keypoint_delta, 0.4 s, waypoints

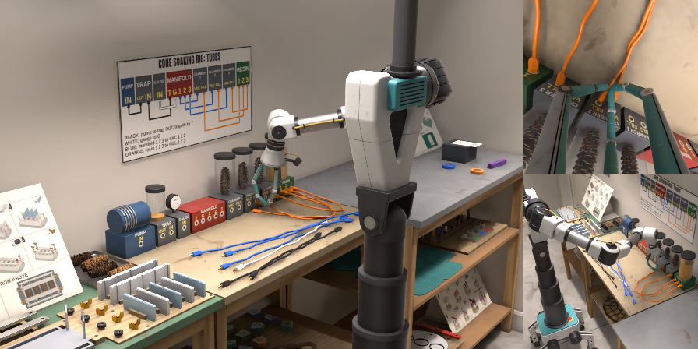R 13 750 2361, -15 98 12, -62 0 -79, 0, tips 0 -12 199, 3 3 200, -3 3 196. Base. Camera 1634, 0 26 96, 100 0 0

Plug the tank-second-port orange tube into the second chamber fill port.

R496495505513500523480500478t500524490i469481481m521487489 B500500500
